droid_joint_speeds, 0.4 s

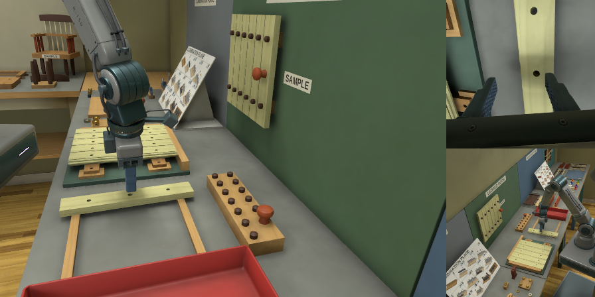R joints -10 32 -24 123 41 42 -61, 455 -14 877, -6 26 -96, 25 -93 -26, 63. Torso joints 526. Base. Camera 581 -661 1212, 11 92 -38, 99 -10 5

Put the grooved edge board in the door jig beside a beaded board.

[0.09, 0.04, -0.03, -0.07, -0.06, 0.06, -0.06, 0.43, 0.000, 0.000, 0.000, 0.000]
